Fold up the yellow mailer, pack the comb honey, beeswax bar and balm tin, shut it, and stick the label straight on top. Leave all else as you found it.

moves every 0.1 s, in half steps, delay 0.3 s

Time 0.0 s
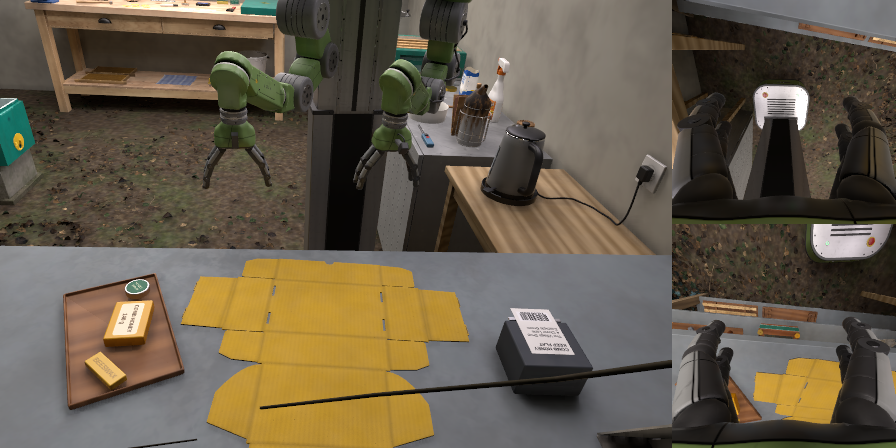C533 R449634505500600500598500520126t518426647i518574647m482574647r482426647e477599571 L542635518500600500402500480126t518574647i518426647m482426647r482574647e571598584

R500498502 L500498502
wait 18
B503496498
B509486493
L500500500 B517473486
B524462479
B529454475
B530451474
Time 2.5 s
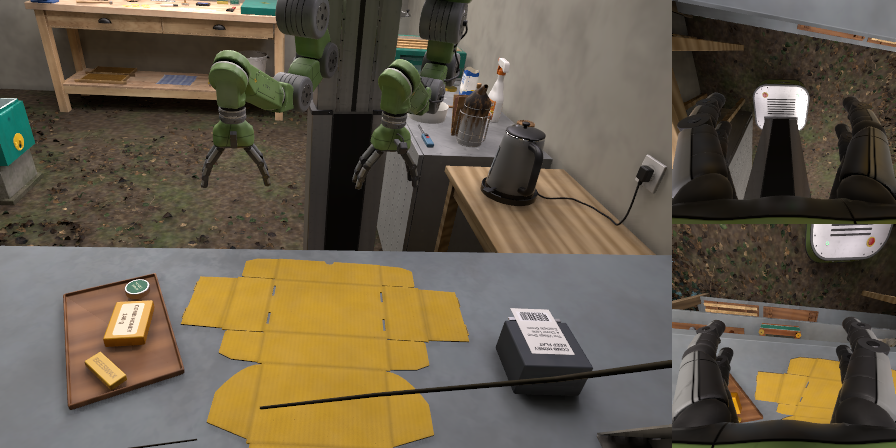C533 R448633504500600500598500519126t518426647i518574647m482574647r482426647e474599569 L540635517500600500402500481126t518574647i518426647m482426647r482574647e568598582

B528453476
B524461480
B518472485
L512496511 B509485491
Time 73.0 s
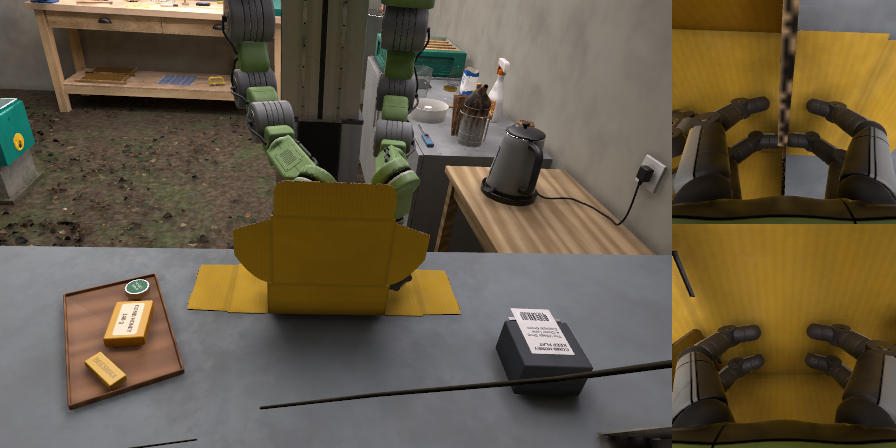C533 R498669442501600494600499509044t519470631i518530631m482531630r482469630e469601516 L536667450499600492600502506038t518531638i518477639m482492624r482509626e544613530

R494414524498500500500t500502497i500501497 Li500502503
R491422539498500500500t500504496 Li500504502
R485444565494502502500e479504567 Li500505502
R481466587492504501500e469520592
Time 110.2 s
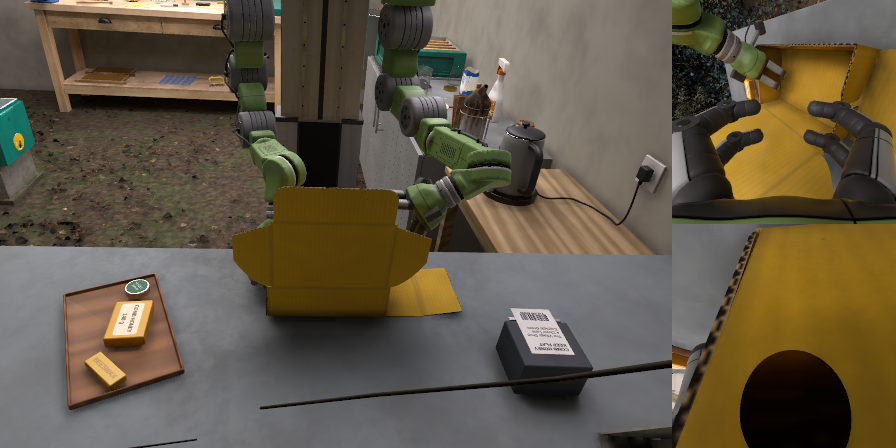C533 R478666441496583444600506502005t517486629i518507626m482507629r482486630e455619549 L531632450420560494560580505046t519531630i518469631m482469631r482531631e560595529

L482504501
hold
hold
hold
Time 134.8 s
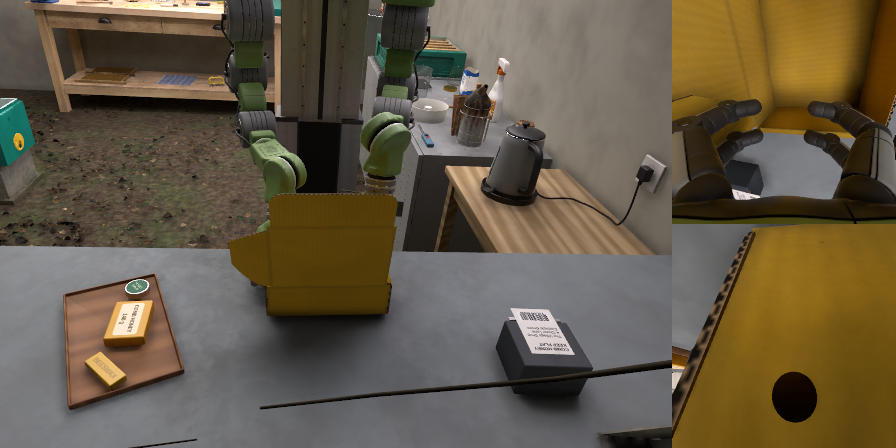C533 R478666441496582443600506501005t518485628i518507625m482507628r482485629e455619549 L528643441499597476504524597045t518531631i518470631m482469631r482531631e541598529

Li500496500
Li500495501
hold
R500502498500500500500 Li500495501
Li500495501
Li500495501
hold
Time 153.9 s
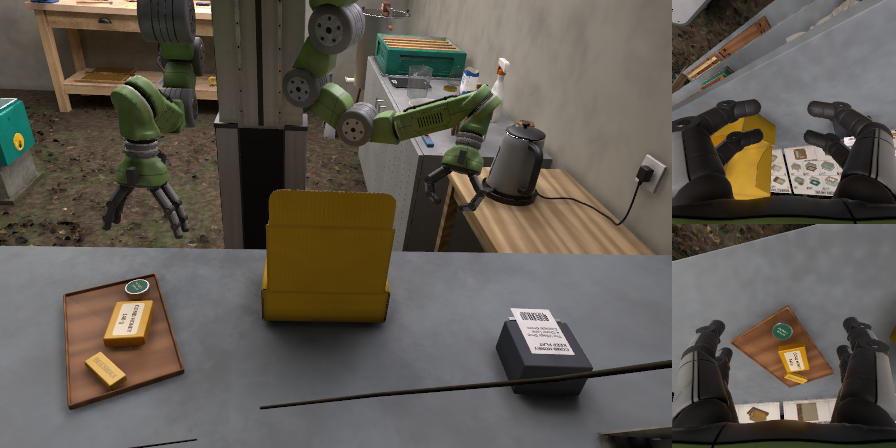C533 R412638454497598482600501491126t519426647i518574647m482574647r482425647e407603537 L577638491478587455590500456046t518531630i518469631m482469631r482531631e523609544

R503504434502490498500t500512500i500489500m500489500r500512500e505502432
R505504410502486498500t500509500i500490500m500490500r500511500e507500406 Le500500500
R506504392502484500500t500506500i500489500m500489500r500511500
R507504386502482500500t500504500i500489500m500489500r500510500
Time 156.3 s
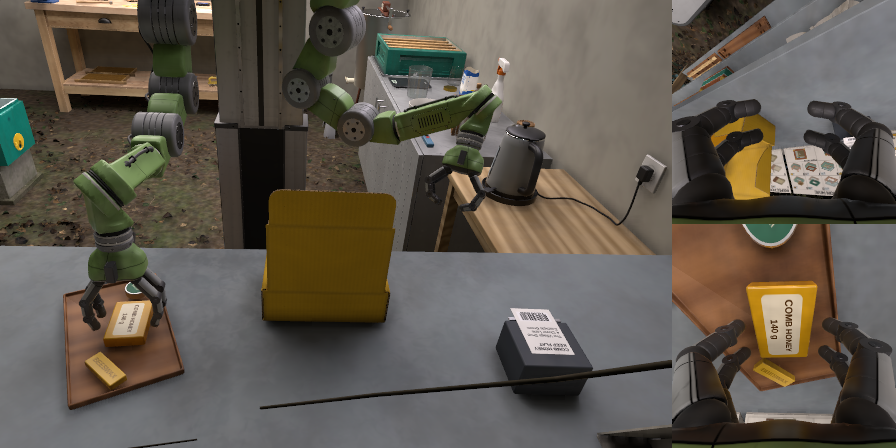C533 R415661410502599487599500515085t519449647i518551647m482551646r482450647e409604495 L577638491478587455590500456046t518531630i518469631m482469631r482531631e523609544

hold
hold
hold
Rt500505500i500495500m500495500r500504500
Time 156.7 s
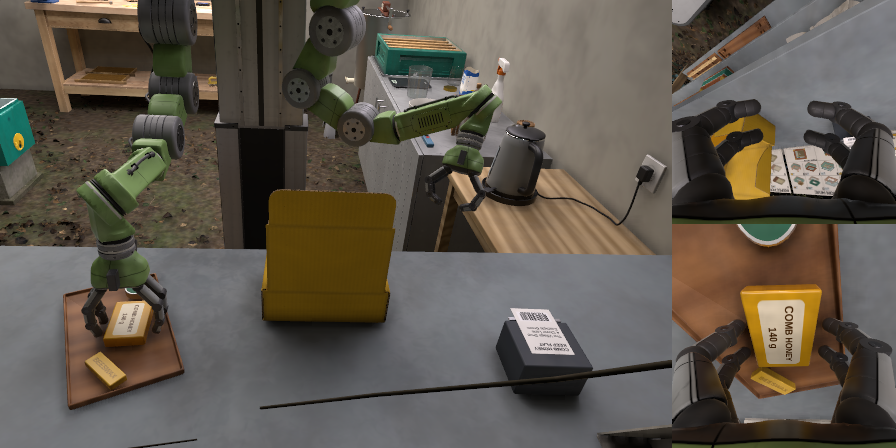C533 R415664410502599486599500515085t519449647i518551647m482551646r482450647e409606496 L577638491478587455590500456046t518531630i518469631m482469631r482531631e523609544

hold
Ri500495500m500495500r500504500
Rt500502500i500495500m500495500r500504500
Ri500495500m500495500r500504500
Rt500502500i500495500m500495500r500504500
Rt500503500i500495500m500495500r500505500
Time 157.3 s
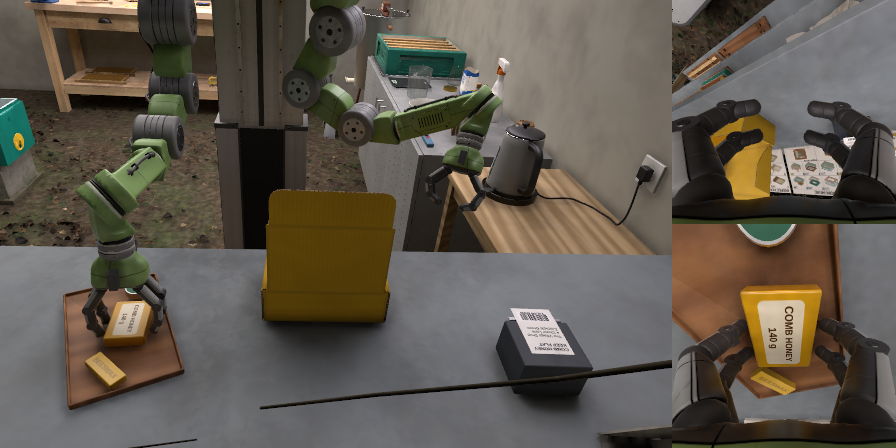C533 R415664410502599486599500515077t519454647i518547646m482547646r482453647e409606496 L577638491478587455590500456046t518531630i518469631m482469631r482531631e523609544

Rt500505500i500495500m500495500
Rt500505500i500499500m500499500r500499500
Rt500503500i500494500m500494500r500506500
Rt500510499i500485498m500485498r500516498
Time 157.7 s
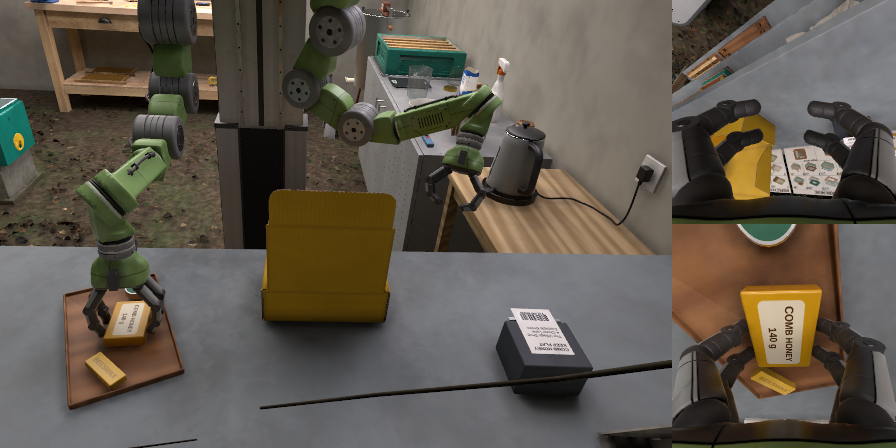C533 R415664410502599486599500515068t519456647i518541647m482541646r482457647e409606496 L577638491478587455590500456046t518531630i518469631m482469631r482531631e523609544

Rt500516497i500475495m500476495r500525495
Rt500517497i500475495m500475495r500526495
hold
Ri500475495
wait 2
R498490502
R498478504
R498456504
R498436504
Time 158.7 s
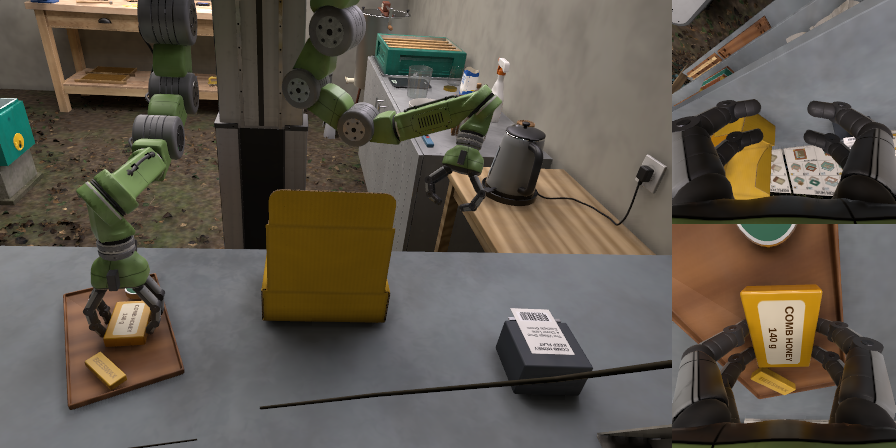C533 R415664410502599486599500515064t519459646i518539646m482539646r482459647e409606496 L577638491478587455590500456046t518531630i518469631m482469631r482531631e523609544

R498416502
R498410502500502500500
R498426502
R498450502
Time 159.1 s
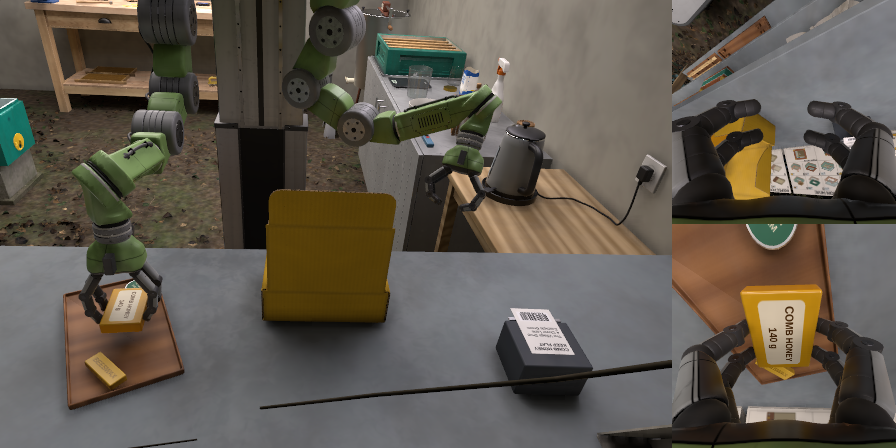C533 R414654411502599486599500515064t519459646i518539646m482539646r482459647e409603496 L577638491478587455590500456046t518531630i518469631m482469631r482531631e523609544

R500476502
R498490500
hold
hold
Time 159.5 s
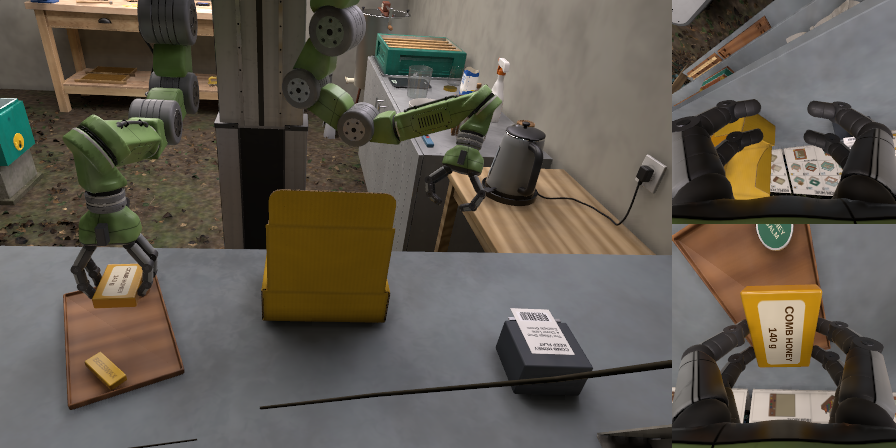C533 R414640411502599486599500514064t519459646i518539646m482539646r482459647e409597495 L577638491478587455590500456046t518531630i518469631m482469631r482531631e523609544

R513498515
R528496530
R550496554500502500500
R567498569500504498500
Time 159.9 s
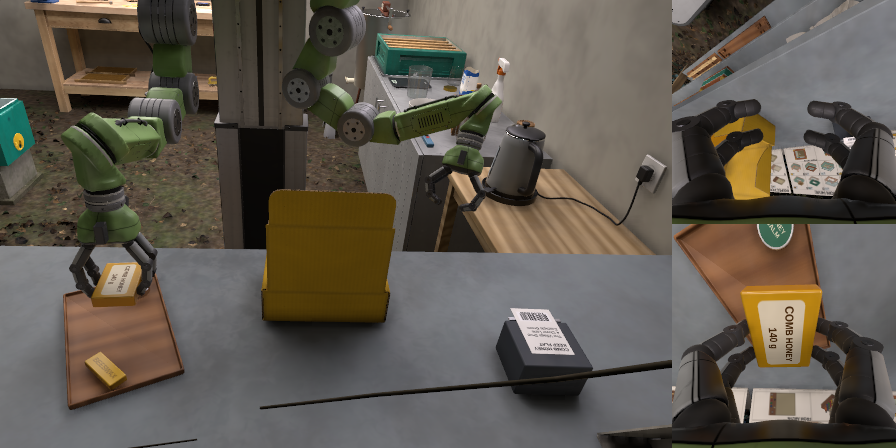C533 R414640411502599486599500514064t519459646i518539646m482539646r482459647e409596494 L577638491478587455590500456046t518531630i518469631m482469631r482531631e523609544

R563498565500504498500
R550498552502504500500
R543500545502504500500
R541500543
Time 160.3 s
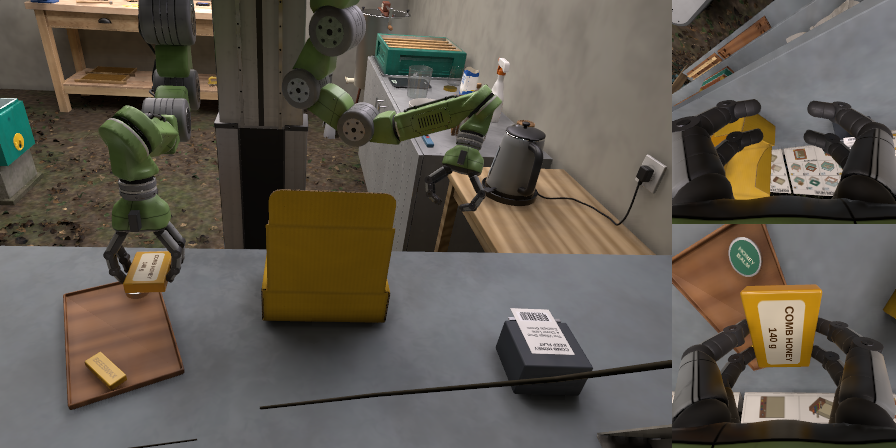C533 R424640420502599485599500513064t519459646i518539646m482539646r482459647e412598503 L577638491478587455590500456046t518531630i518469631m482469631r482531631e523609544

R541500543502502498500
R541498543
R543498545500502500500
R543498545500504500500
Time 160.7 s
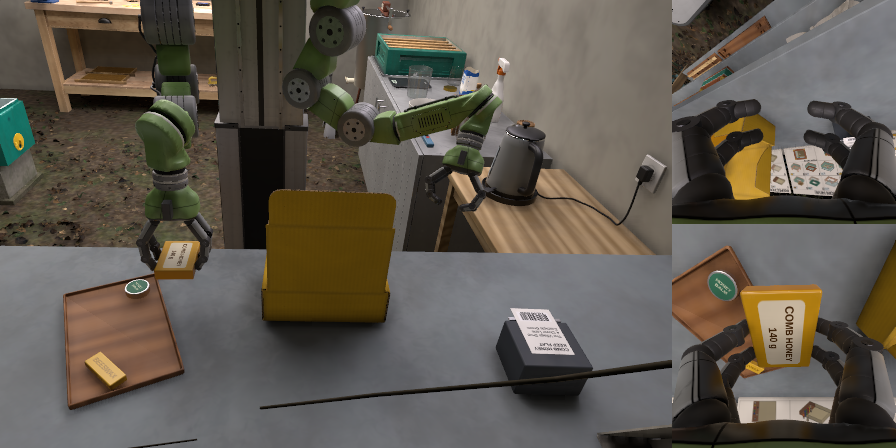C533 R435640431501599485600500510064t519459646i518539646m482539646r482459647e415599511 L577638491478587455590500456046t518531630i518469631m482469631r482531631e523609544

R541498543
R541498543502502500500
R541498543502502500500
R547498544500502498500
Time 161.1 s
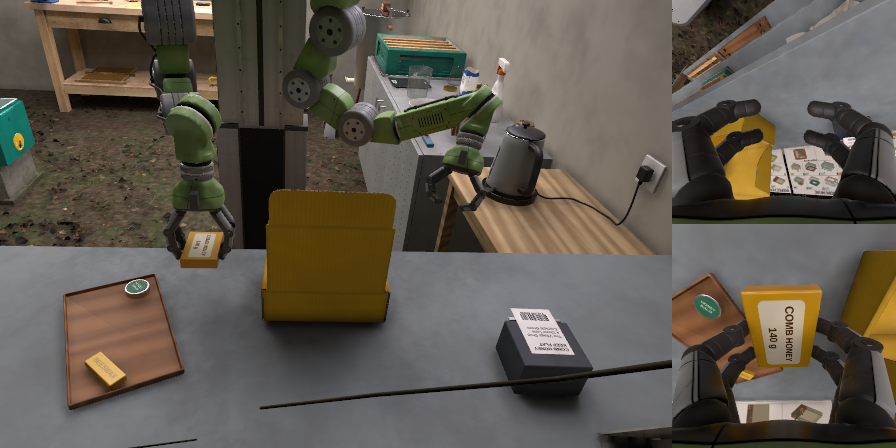C533 R444640439501599485600500508064t519459646i518539646m482539646r482459647e416600518 L577638491478587455590500456046t518531630i518469631m482469631r482531631e523609544

R567498545500502498500
R585498543502504500500
R584498528
R569498513500500498500
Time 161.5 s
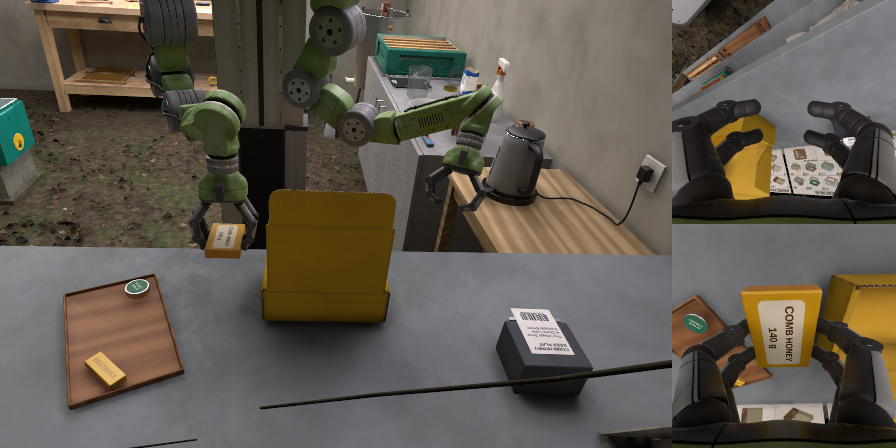C533 R455640449501599485600500506064t519459646i518539646m482539646r482459647e417599523 L577638491478587455590500456046t518531630i518469631m482469631r482531631e523609544

R558498506
R556498504
R558496504
R558498504
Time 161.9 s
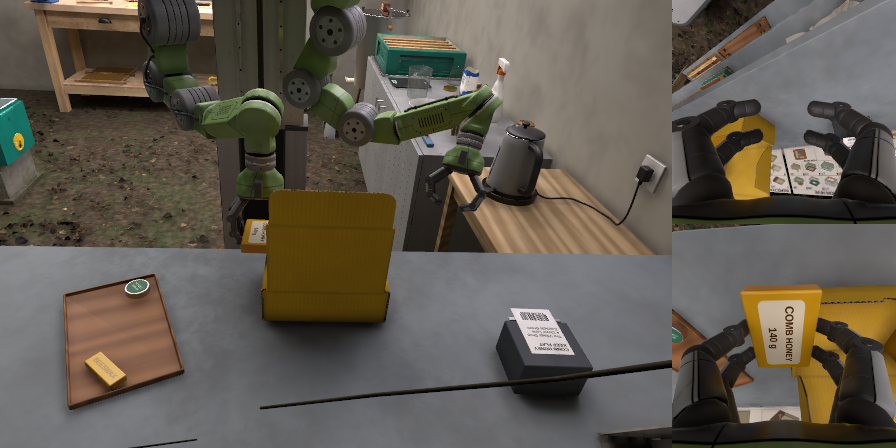C533 R472640454500599486600500505064t519459646i518539646m482539646r482459647e424597522 L578638491478587455590500457046t518531630i518469631m482469631r482531631e523609544

R558498504
R562496503
R576496498
R589496489
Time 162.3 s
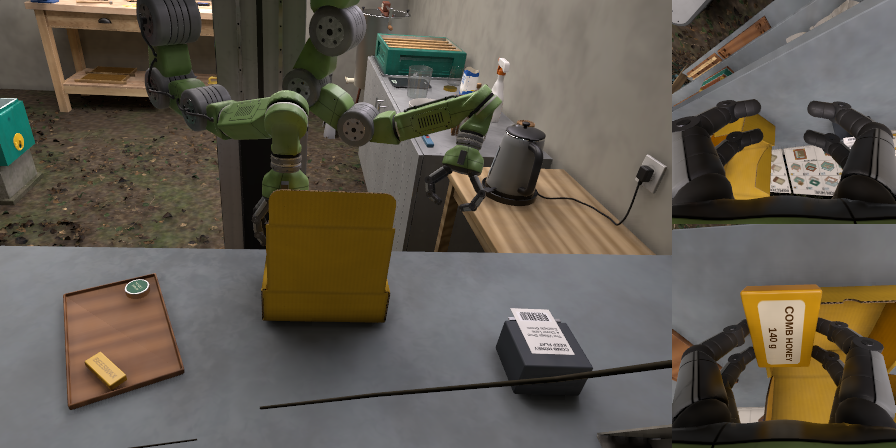C533 R485640455500599486600500505064t519459646i518539646m482539646r482459647e431595518 L577638491478587455590500457046t518531630i518469631m482469631r482531631e523609544

R584496470
R568498455
R550510454
R537524459
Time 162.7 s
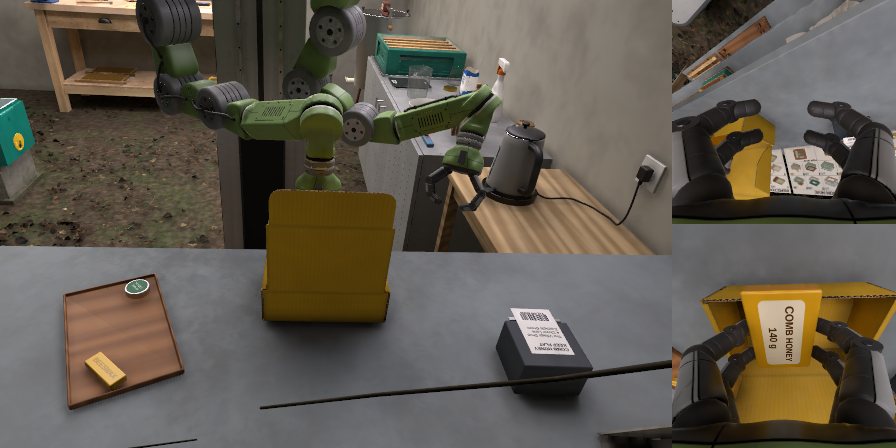C533 R502640453500599486600500505064t519459646i518539646m482539646r482459647e442591512 L577638491478587455590500457046t518531630i518469631m482469631r482531631e523609544

R524542472
R515556483
R511564489
R509560491
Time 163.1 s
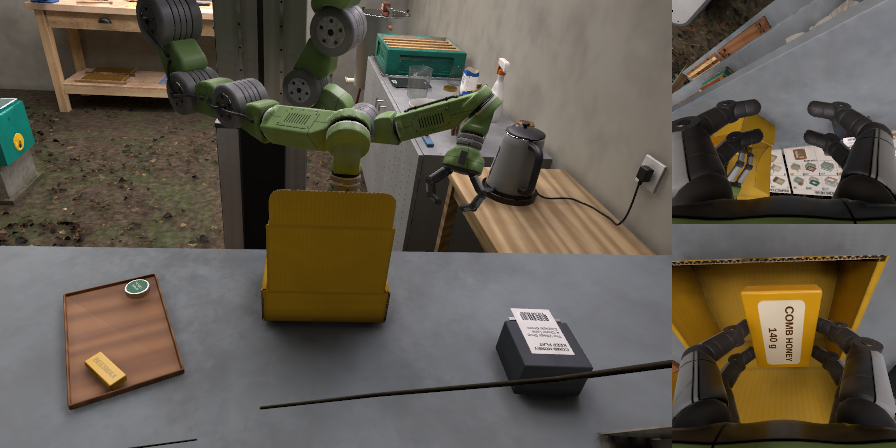C533 R513644443500599487600500505064t519459646i518539646m482539646r482459647e453586503 L578638491478587455590500457046t518531630i518469631m482469631r482531631e522609544

R506550494
R502538498
R498528500
R496520502
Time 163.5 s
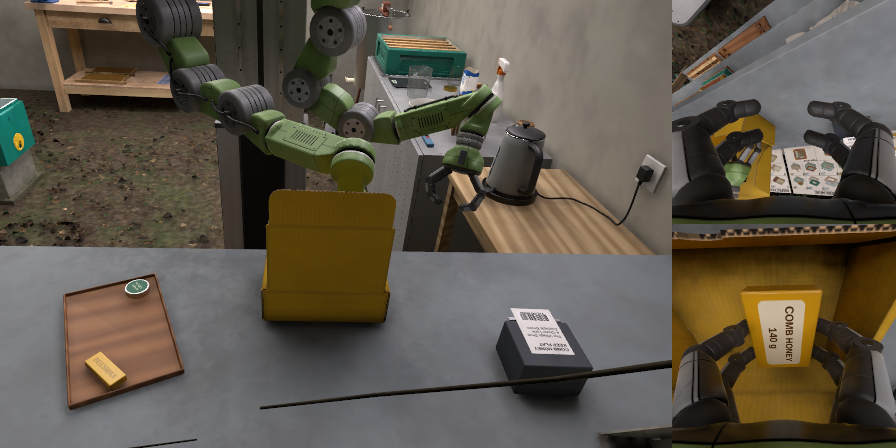C533 R516657441500599486600500505064t519459646i518539646m482539646r482459647e457588500 L577638491478587455590500457046t518531630i518469631m482469631r482531631e522609544

R496514502
R498506502
R498502502
hold
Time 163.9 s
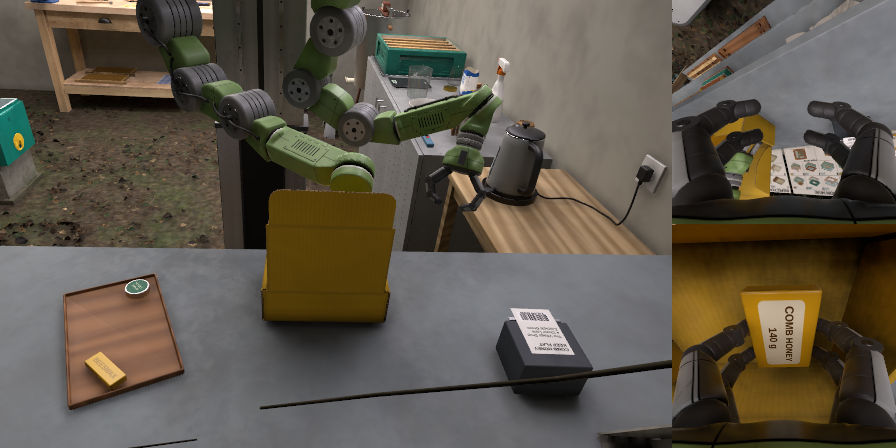C533 R516663440501599486600500505064t519459646i518539646m482539646r482459647e457591500 L577638491478587455590500456046t518531630i518469631m482469631r482531631e522609544

hold
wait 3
R496496504
hold
hold
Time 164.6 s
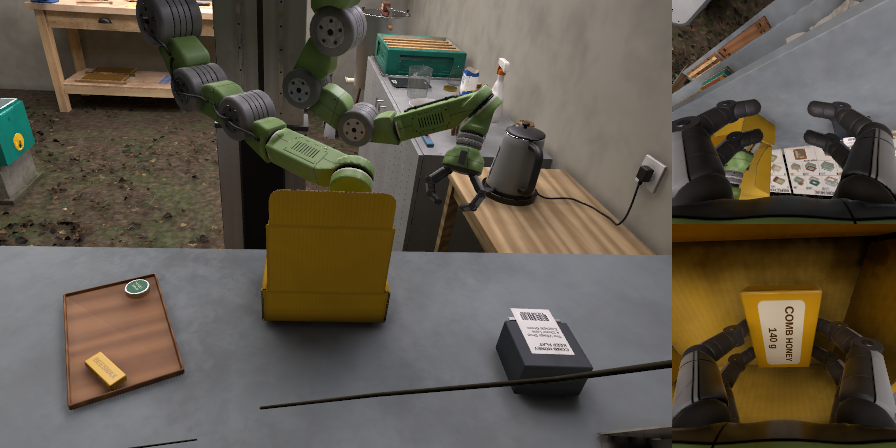C533 R516664440501599486600500505064t519459646i518539646m482539646r482459647e457591499 L577638491478587455590500456046t518531630i518469631m482469631r482531631e522609544

hold
Rt500512499i500481497m500481497r500519498
R498498502t500504500i500493500m500493500r500506500
Rt500499500i500501500m500501500r500499500
Rt500499500i500501500m500501500r500499500
Rt500499500i500502500m500502500r500499500
Rt500498500i500502500m500502500r500498500
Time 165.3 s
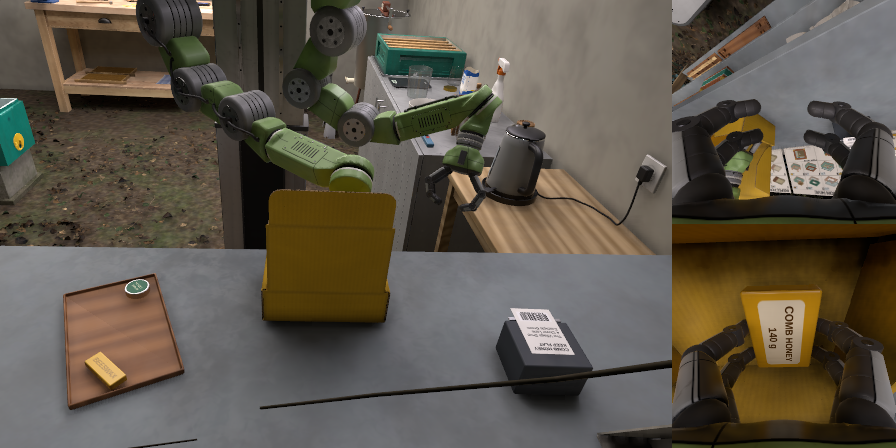C533 R516664441501599486600500505065t519458646i518539647m482539646r482458647e457591500 L577638491478587455590500456046t518531630i518469631m482469631r482531631e522609544

Rt500495500i500507500m500507500r500495500
Rt500494500i500507500m500507500r500494500
Rt500497500r500497500
hold
